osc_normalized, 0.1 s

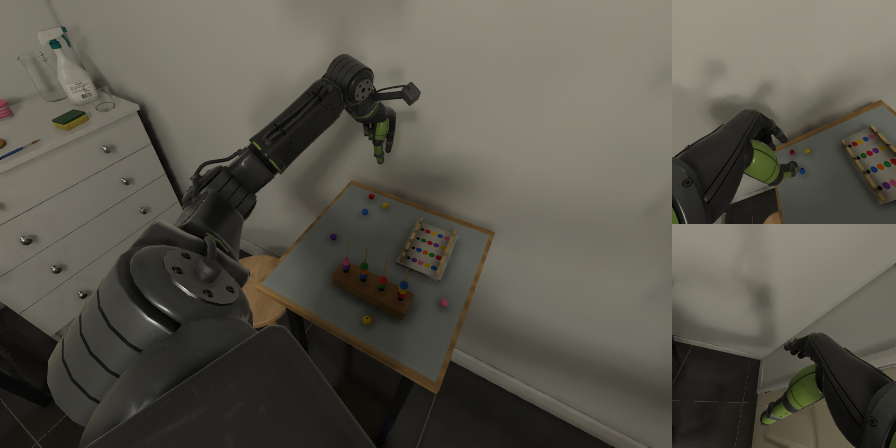R 465 -265 395, 0 0 -100, 100 0 0, 96, tips 15 -12 123, 21 106 124, 4 106 125, -13 107 122, -28 104 102. L 550 487 223, 6 -14 -99, -91 -42 0, 20, tips 15 -23 125, 15 -71 126, 6 -44 74, -10 -40 66, -21 -40 59. Base. Head 51 46. Camera 73 64 635, 43 55 -72, 78 -62 0

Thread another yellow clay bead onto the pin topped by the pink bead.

[0.000, 0.000, 0.000, 0.000, 0.000, 0.000, -1.00, 0.000, 0.000, 0.000, 0.000, 0.000, 0.000, 0.000, 0.000, 0.000, 0.000, 0.000, 0.000, 0.000, 0.000, 0.000, 0.028, 0.011, -0.055, 0.000, 0.000, 0.000, 0.48, 0.000, 0.000, 0.000, 0.000, 0.000, 0.000, 0.000, 0.000, 0.000, 0.000, 0.000, 0.000, 0.000, 0.000, 0.000, 0.000, 0.000, 0.000, 0.000, 0.000]
